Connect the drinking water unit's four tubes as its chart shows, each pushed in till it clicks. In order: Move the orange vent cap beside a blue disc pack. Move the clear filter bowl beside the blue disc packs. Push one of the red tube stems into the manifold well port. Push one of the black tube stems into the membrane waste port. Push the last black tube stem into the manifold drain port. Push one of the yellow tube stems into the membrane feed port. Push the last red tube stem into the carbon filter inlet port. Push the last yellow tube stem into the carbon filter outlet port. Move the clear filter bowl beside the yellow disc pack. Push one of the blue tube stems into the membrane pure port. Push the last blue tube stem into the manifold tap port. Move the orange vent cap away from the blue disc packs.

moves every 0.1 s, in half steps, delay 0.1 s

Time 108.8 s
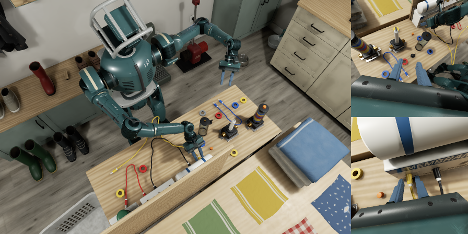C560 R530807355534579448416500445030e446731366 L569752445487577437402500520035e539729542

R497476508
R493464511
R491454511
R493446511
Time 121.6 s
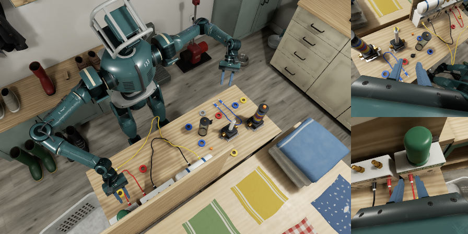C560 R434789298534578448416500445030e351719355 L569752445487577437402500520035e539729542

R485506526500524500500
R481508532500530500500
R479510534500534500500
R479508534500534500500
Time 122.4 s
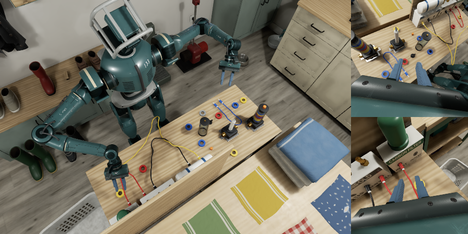C560 R426792312507577437401500489030e353723354 L569752445487577437402500520035e539729542

R478510538500534500500
R478508538500534500500
R478510540500536500500
R480510540500536500500
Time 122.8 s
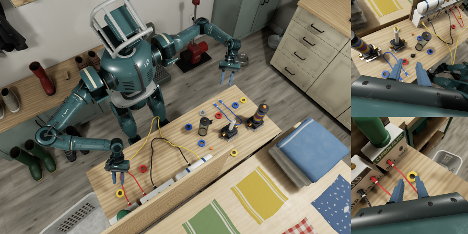C560 R421794321490577437401500515030e357724351 L569752445487577437402500520035e539729542

R480508540500534500500
R478508540500534500500
R478510540498534500500
R480510542500534500500e525506489
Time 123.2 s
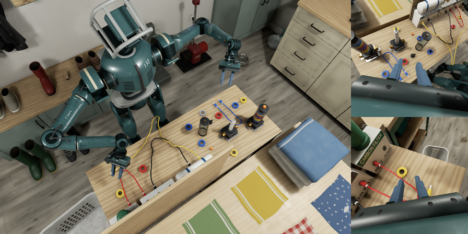C560 R417795328476576440407500537030e361726350 L569752445487577437402500520035e539729542

R480510540500534500500
R480514540500534500500
R482524538500532500500
R483532532500530502500
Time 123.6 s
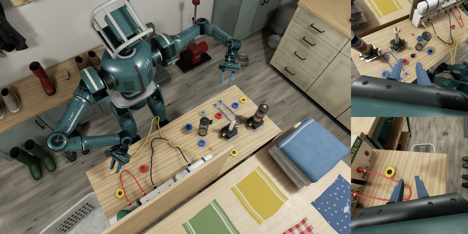C560 R412798338461576448420500560030e366729348 L569752445487577437402500520035e539730542

R488534523500524502500
R493530515500516500500
R497518508500508500500
R498506502
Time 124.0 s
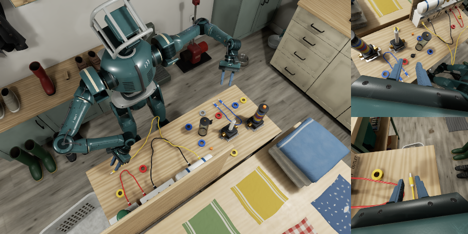C560 R409805343451575456433500574030e370734347 L569752445487577437402500520035e539730542

hold
hold
R500500500
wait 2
R498512498500500498500
R495524494
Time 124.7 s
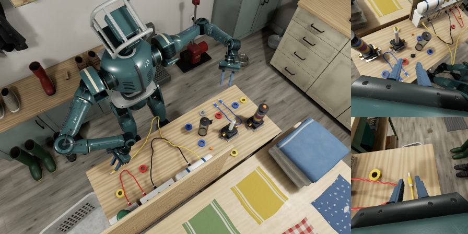C560 R409806343451576456433500574030e370735348 L569752445487577437402500520035e539730542

R493530495502502498500
R495530494
R498526498
R500522500
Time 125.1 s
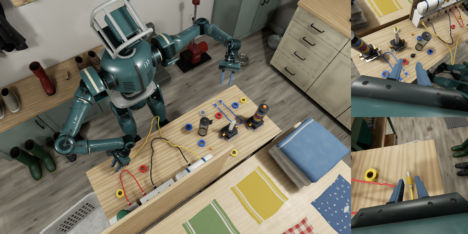C560 R408811342452577457434500575030e369736348 L569752445487577437402500520035e539730542

R502518500
R500516500500500498500
hold
hold
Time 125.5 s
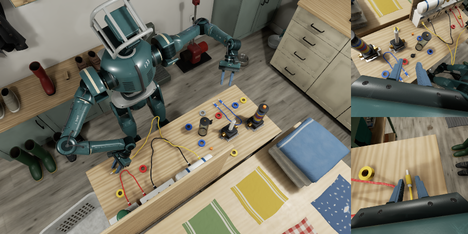C560 R408815342452577457434500575030e370738348 L569752445487577437402500520035e539730542

hold
R500504500500500500471
hold
hold
hold
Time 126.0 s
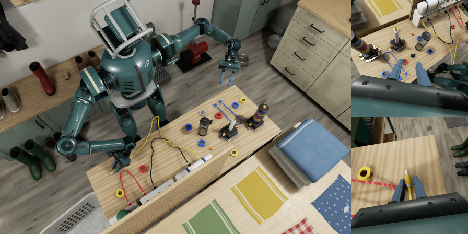C560 R407815343451576458434500575019e370739348 L569752445487576437402500520035e539730542

hold
hold
hold
hold
R502496496500498498500
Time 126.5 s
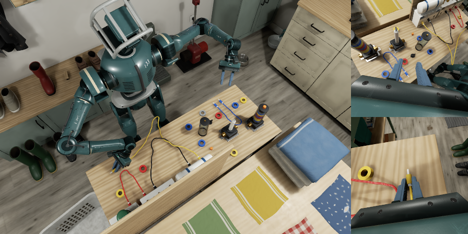C560 R408815343452576457434500575014e370739348 L569752445487577437402500520035e539730542

R501486494500496498500
R499470488500490500500
R496456484500482500500e476466502
R496450478500474500500
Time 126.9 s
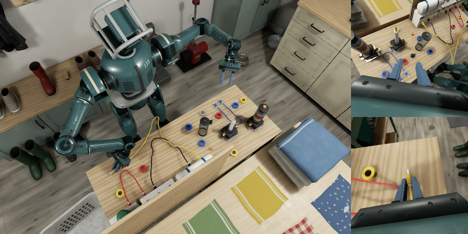C560 R408811341455577455429500571014e367734348 L569752445487577437402500520035e539729542

R495448472500468502500
R496452466498466502500
R496460462498464500500
R498470458500464500500
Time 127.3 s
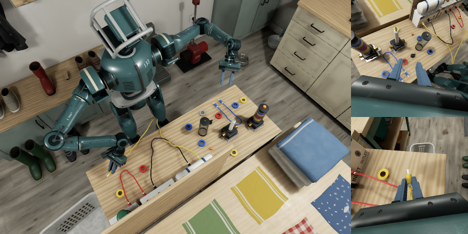C560 R407801335465577446416500555014e359729351 L569752445487577437402500520035e539729542

R499480456500464500500
R501488454500464500500
R501492452500464500500
R501494452500464500500
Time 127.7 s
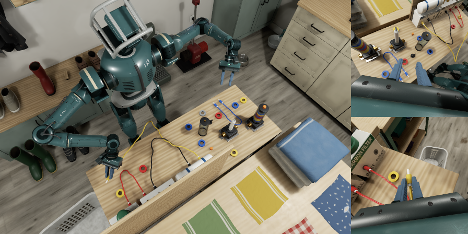C560 R407796324483577438404500526014e346725358 L569752445487577437402500520035e539729542

R501494454500462500500
R501494454498462500500
R501492454498464500500
R503494453500464500500
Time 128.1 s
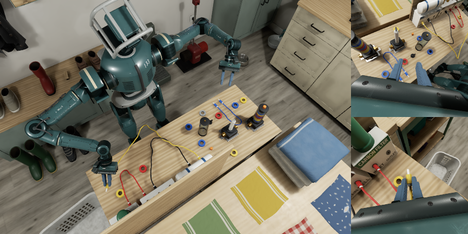C560 R408795314501576436400500498014e339724364 L569752445487577437402500520035e539729542

R505498453500464500500
R511504453500464500500
R517514450500462502500
R523522449500464502500
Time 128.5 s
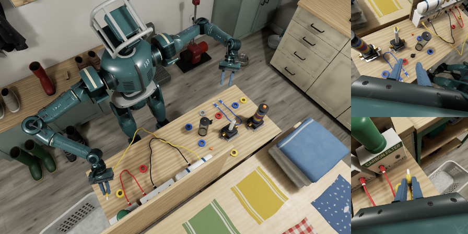C560 R410795303519577439404500471014e337723366 L569752445487577437402500520035e539729542

R527528451500466500500e525496473
R526530455500470500500e533494470
R520530462500478500500
R515530474500486500500
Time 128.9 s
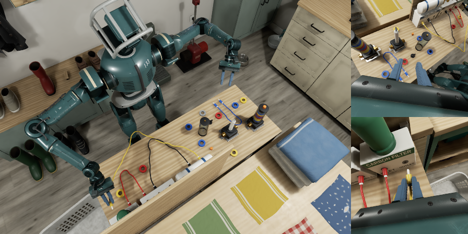C560 R415802293533577445414500449014e344723360 L569752445487577437402500520035e539729542

R509524487
R505514493500498500500
R502506498
hold
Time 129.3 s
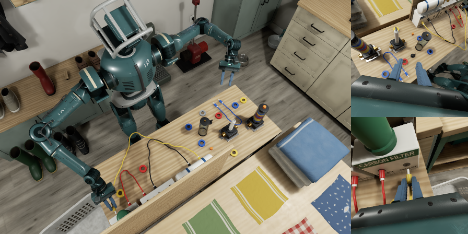C560 R417806290535577447416500445014e347724358 L569752445487577437402500520035e539729542

hold
hold
hold
R504500496
R507500491
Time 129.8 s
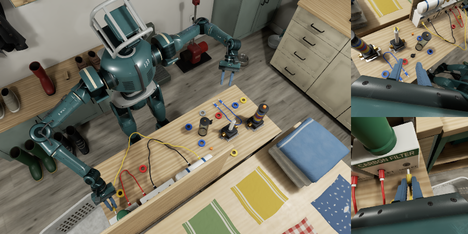C560 R417806290535577447416500445014e347724357 L569752445487577437402500520035e539729542

R511502487
R510500485
R509500487
R507498489
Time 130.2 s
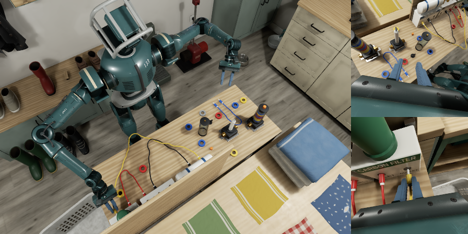C560 R419807287535577447416500445014e350724355 L569752445487577437402500520035e539729542

R507500491
R507500491
R509498491
R509498489
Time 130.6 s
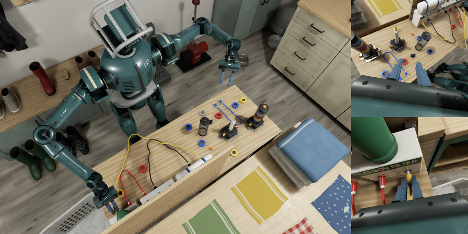C560 R420807286535577447416500445014e351724355 L569752445487577437402500520035e539729542

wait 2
R506498495
hold
R507498493
R513498487
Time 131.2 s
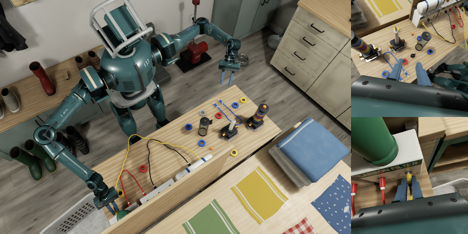C560 R420807285535577447416500445014e352724354 L569752445487577437402500520035e539729542

R520498480
R525496473
R529496471496498496500
R531494471
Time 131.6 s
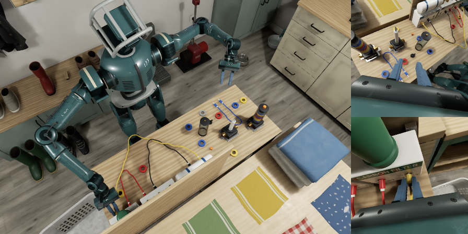C560 R421807283533578448416500446014e355724353 L569752445487576437402500520035e539729542

R535492470
R537490470
R539488472
hold
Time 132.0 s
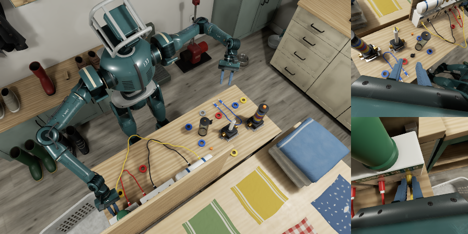C560 R421807283532579448416499446014e356724352 L568752445487576437402500520035e539729542

hold
R528488481
R519488488
R511490493
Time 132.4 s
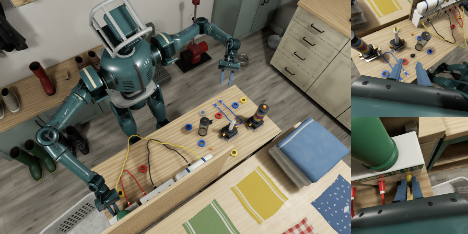C560 R421807283533579448416499446014e355724353 L569752445487577437402500520035e539729542

R504490498
R504490500
hold
hold
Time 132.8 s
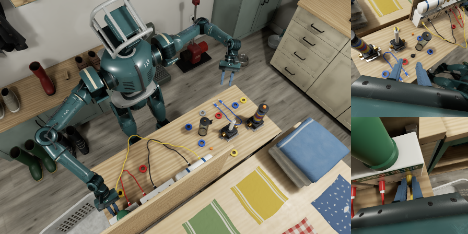C560 R421807283535577447416500445014e353724353 L569752445487577437402500520035e539729542

hold
R502492502
R498494502
hold
R496496504
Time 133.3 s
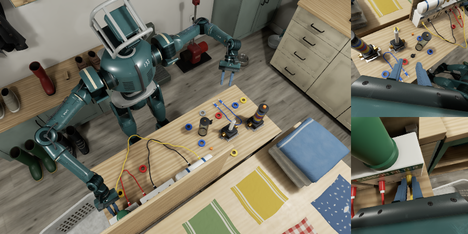C560 R421807283535577447416500445014e353724354 L569752445487577437402500520035e539729542

hold
hold
hold
R496498502498500500516
hold
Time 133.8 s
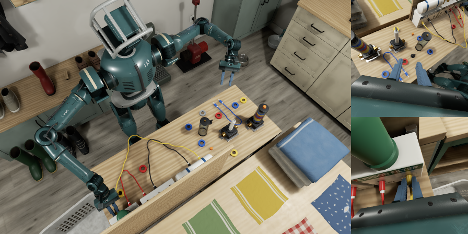C560 R421806283536576446416500445017e353725354 L569752445487577437402500520035e539729542

R494494505500500500500
R492488505
R491474509
R491460513
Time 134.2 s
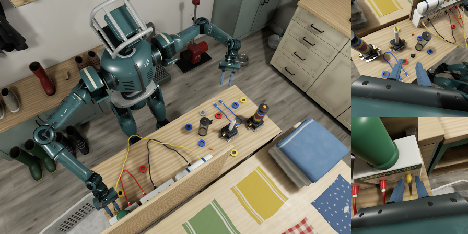C560 R420804284536576446416500445030e351724355 L569752445487577437402500520035e539729542

R491450513
R493448513
R493454511
R495464507
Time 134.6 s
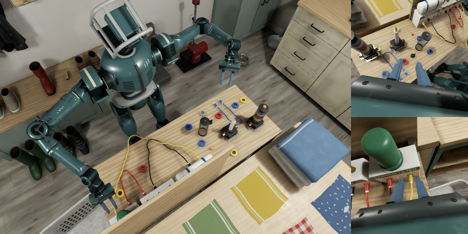C560 R419793287536576446416500445030e345721358 L569752445487577437402500520035e539729542

R496480502
hold
hold
hold
R507478507500498500540
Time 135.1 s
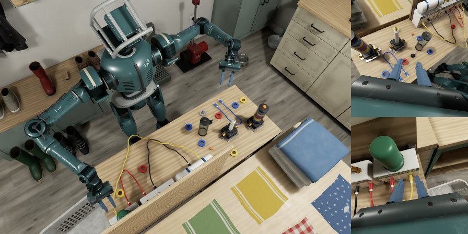C560 R418789287536576446416500445030e343721360 L569752445487577437402500520035e539729542

R514452515500496500540
R518432520500496500540
R527426527500494500540e493484509
R538434538500492500535e500480502
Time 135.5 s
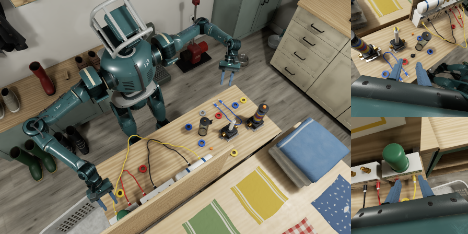C560 R421778291537576447418500443054e341718362 L569752445487577437402500520035e539729542

R549450549500492500500
R562472560502490500500
R571490569500488500500
R574498575500486500500
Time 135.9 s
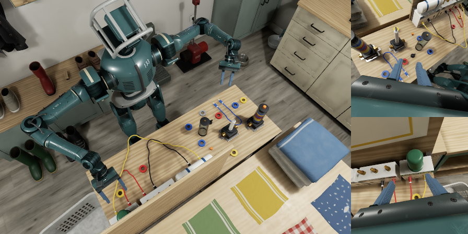C560 R433769302541576450422500437084e344716360 L569752445487577437402500520035e539729542

R576500575500486500500
R576502575500488500500
R578500576500488500500e553482468
R576500577502486500500e557482470
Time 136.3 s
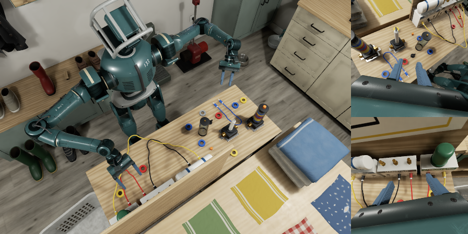C560 R450769319545576454429500430084e353713354 L569752445487577437402500520035e539729542

R576500577500486500500e565482471
R576500577500488500500
R576500577500488498500
R576500577500486498500
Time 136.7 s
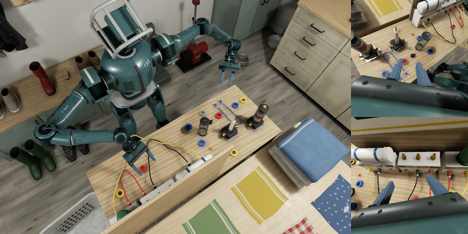C560 R464769334549576458435500424084e365711349 L569753445487577437402500520035e539730542

R574500575500486500500e587488481
R574500577500486500500e591484487
R576500577500488500500e596490492
R576500577502488500500e596496498
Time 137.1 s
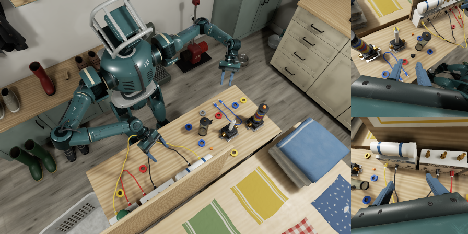C560 R481769351553576463443500418084e384708345 L569752445487577437402500520035e539729542

R574500575500486500500e593496504
R574500577500486500500e596498512
R574500577500488500500e596504518
R576500577500488500500e595502524
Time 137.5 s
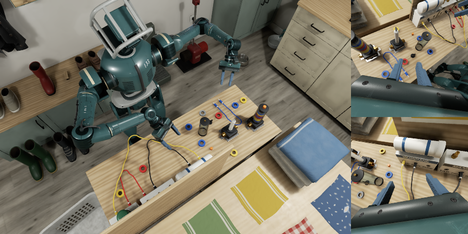C560 R500769370557576469452500412084e411708347 L569752445487577437402500520035e539729542

R574500577500486500500e587500529
R574500577500486500500e584502536
R574500577500486498500e581504540
R572502575500488498500
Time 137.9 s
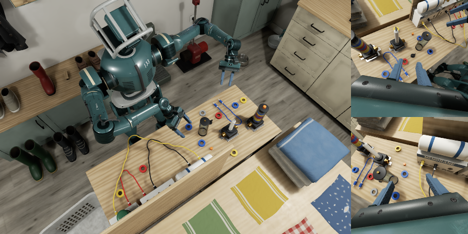C560 R516769387559576475461500408084e430708355 L569753445487577437402500520035e539729542

R568506571500488500500
R559514560500490500500
R547524547500490500500
R531530531
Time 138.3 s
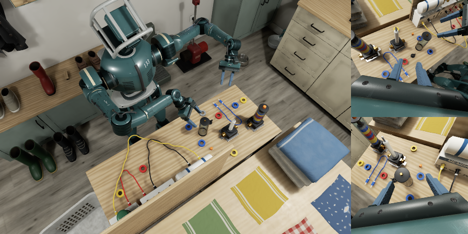C560 R529770400561576479468499405084e441711362 L569752445487577437402500520035e539729542

R518530518502496498500
R507520507
hold
hold
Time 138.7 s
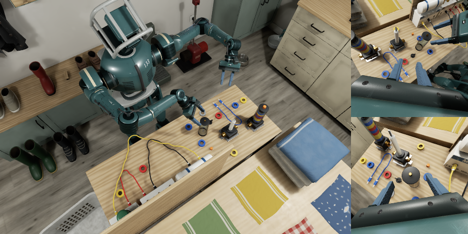C560 R534776405562576482472500404084e446716366 L569752445487577437402500520035e539729542

hold
hold
R506512497
R512526495e507508505
R517536492 Le500502500
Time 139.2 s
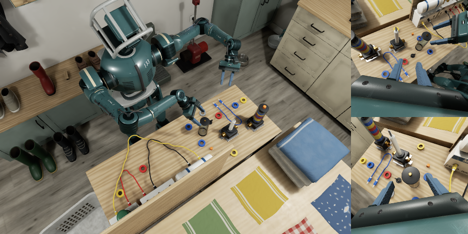C560 R534778404562576482472500404084e446717366 L569752445487577437402500520035e539729542

R521542490
R521544490
R521540490
R517536492
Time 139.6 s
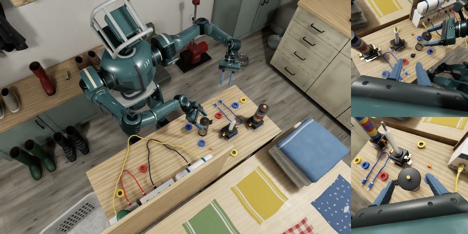C560 R538786403562576482472500404084e448721368 L569752445487577437402500520035e539729542

R516528496
R514522497
R510518497
hold
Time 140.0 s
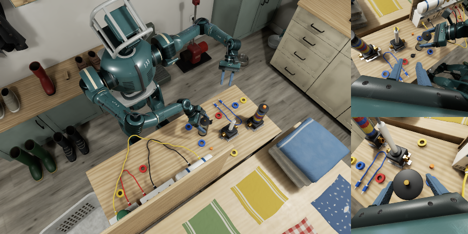C560 R542793401562576482472500404084e450727370 L569752445487577437402500520035e539729542

hold
R500500500
hold
R500500500500500500497
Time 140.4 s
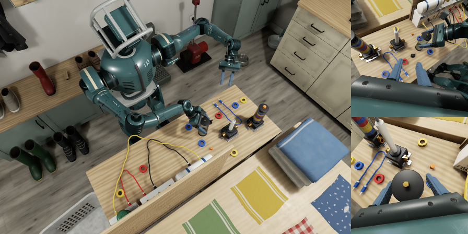C560 R543794401562576482472500404084e450727370 L569752445487577437402500520035e539729542

hold
R500500500500500500497
hold
R500500500500500500497
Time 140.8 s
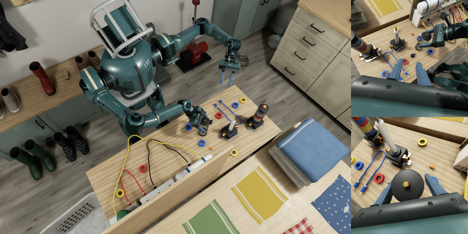C560 R543794401562576482472500404078e450727370 L569752445487577437402500520035e539729542

hold
R500500500500500500497
hold
R500500500500500500497
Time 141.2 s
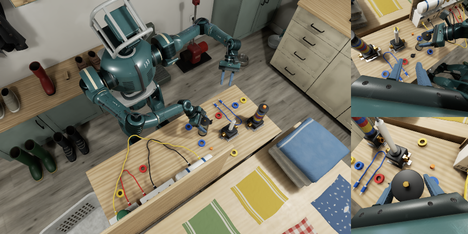C560 R543794401562576482472500404072e450727370 L569752445487577437402500520035e539729542

hold
R500500500500500500497
hold
R500500500500500500497
